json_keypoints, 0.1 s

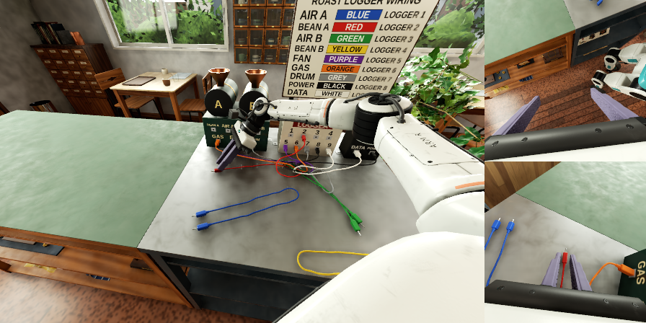R 612 -207 874, 16 59 -79, 96 -27 0, 23. L 328 392 1021, 16 -20 -97, -77 -64 0, 128. Base. Head -29 40. Camera 144 -41 1301, 67 -37 -64, -49 -87 0
{"right": {"points": [593.1, -278.2, 969.2, 591.8, -201.5, 874.5, 633.1, -212.8, 874.5]}, "left": {"points": [307.8, 416.3, 1136.6, 270.6, 345.0, 1020.8, 384.5, 439.5, 1020.6]}, "base": [0.0, 0.0, 0.000], "head": [-0.506, 0.700]}

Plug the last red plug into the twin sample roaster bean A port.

{"right": {"points": [593.3, -275.1, 954.2, 592.4, -198.3, 859.5, 633.6, -209.7, 859.5]}, "left": {"points": [307.6, 416.3, 1136.6, 270.3, 344.9, 1020.8, 384.2, 439.5, 1020.6]}, "base": [-0.1, 0.0, 0.000]}
